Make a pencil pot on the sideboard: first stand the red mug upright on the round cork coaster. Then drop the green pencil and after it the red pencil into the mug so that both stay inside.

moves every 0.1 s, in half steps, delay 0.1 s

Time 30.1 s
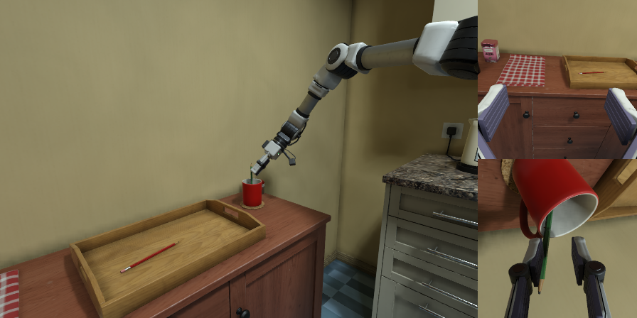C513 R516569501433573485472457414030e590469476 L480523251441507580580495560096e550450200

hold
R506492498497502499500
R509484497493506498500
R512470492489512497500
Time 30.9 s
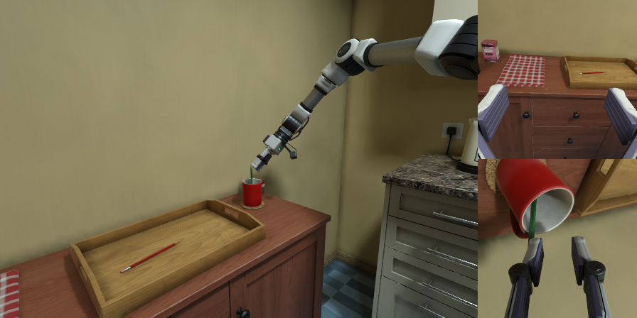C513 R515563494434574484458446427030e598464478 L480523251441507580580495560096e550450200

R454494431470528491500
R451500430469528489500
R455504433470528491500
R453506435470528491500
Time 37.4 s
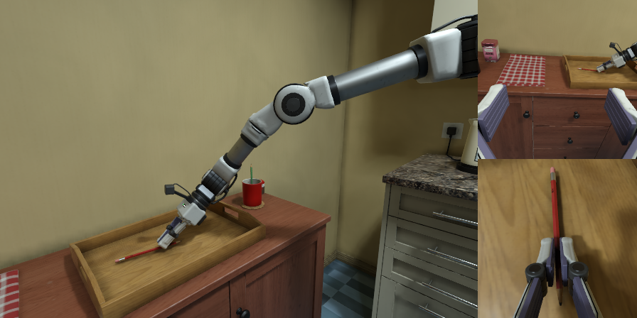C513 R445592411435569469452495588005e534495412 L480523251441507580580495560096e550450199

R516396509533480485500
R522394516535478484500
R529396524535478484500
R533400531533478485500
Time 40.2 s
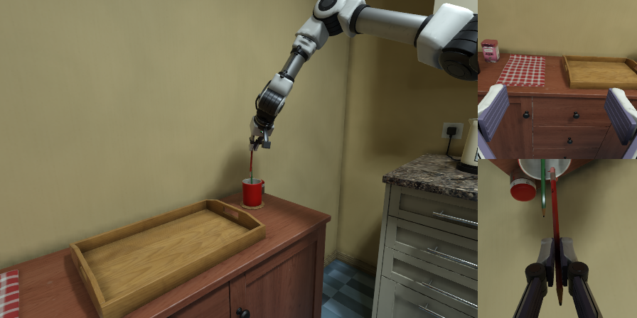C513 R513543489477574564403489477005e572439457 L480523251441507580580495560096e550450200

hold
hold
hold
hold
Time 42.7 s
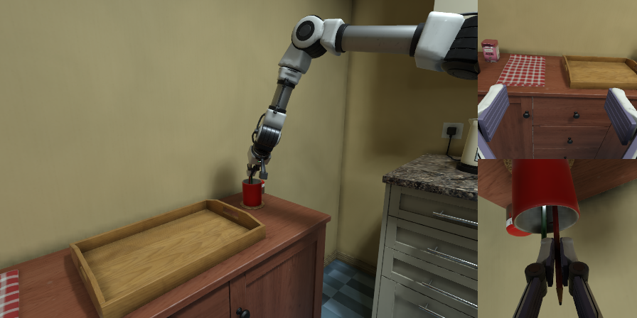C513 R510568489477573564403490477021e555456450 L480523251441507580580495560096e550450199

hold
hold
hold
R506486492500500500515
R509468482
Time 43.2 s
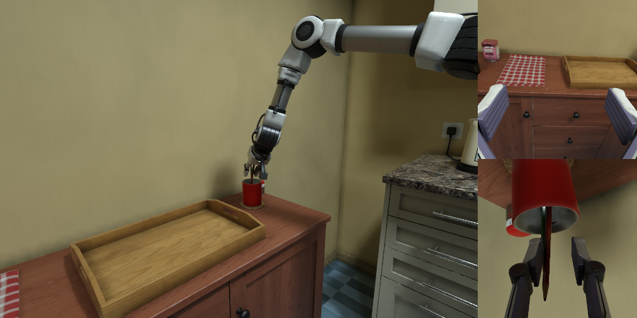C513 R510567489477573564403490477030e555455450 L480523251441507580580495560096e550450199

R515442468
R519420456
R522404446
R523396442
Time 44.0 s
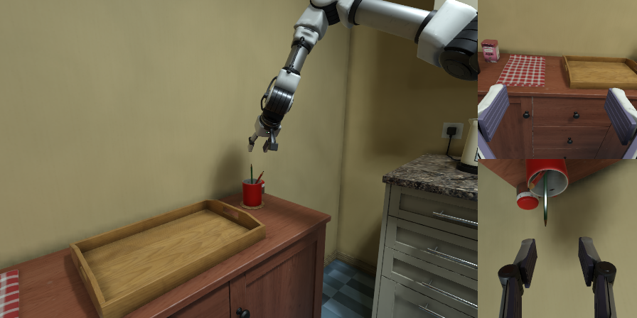C513 R517536471477573564403490477045e570428448 L480523251441507580580495560096e550450200

R507478489
hold
R503498501
hold
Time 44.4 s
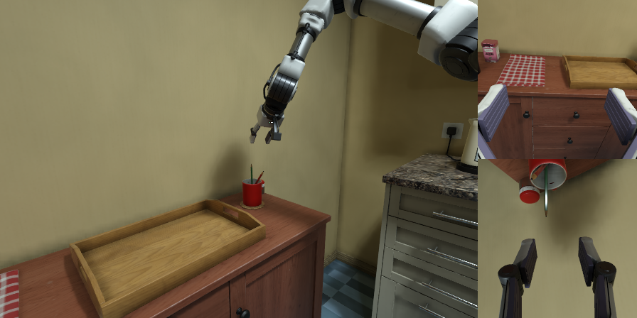C513 R518532469477573564403490477045e571426448 L480523251441507580580495560096e550450200

hold
hold
hold
hold
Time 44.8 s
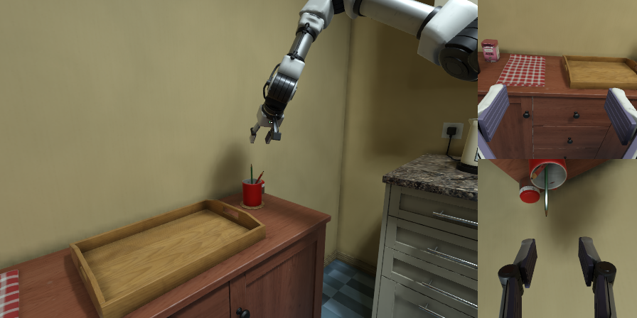C513 R518532469477573564403490477045e571426448 L480523251441507580580495560096e550450200

hold
hold
hold
hold
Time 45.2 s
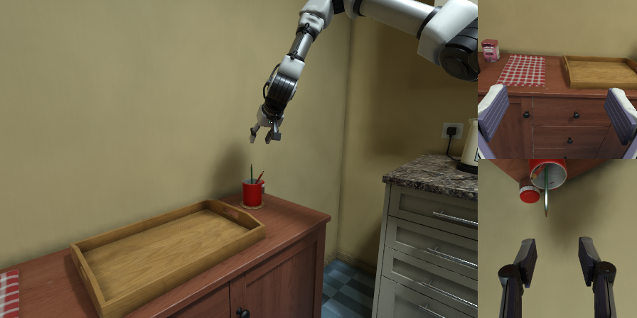C513 R518532469477573564403490477045e571426447 L480523251441507580580495560096e550450200

hold
hold
hold
hold
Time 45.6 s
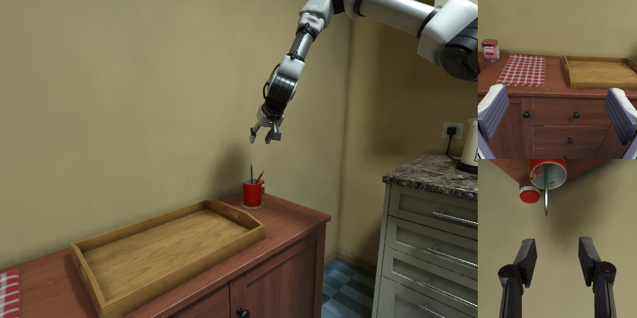C513 R518532469477573564403490477045e571426447 L480523251441507580580495560096e550450200

done
